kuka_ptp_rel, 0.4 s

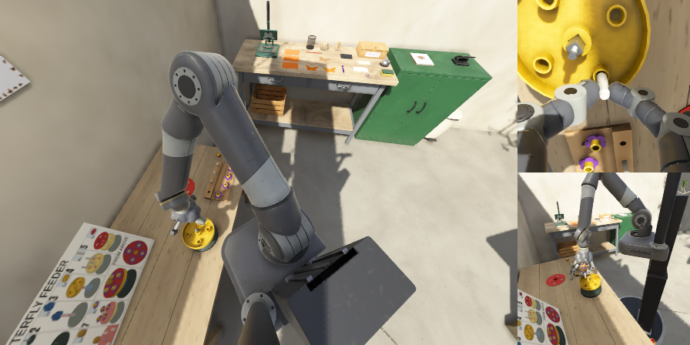R joints -3 40 39 133 -74 30 52, 369 250 134, 5 3 -100, 78 63 6, 5, tips 0 -15 175, 30 94 176, 0 13 178, -30 95 177. Torso joints 867. Base. Camera -1 121 942, 46 -28 -85, -52 -85 0

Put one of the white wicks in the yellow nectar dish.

PTP_REL {A1 -1.93, A2 1.68, A3 -2.30, A4 0.03, A5 -5.29, A6 -1.62, A7 5.85}
GRIP(12.1)
SET_thumb({thumb_x 0.0, thumb_y -19.1, thumb_z 6.4})
SET_index({index_x 0.0, index_y 1.6, index_z -0.2})
SET_middle({middle_x 0.0, middle_y 29.3, middle_z 12.7})
